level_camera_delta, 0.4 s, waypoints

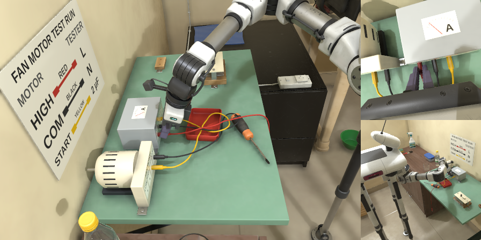R -112 575 618, -41 91 2, 6 0 100, 10. Base. Camera 1485, -7 65 75, 99 11 0

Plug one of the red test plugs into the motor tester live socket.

R501500500500500500512 B500500500
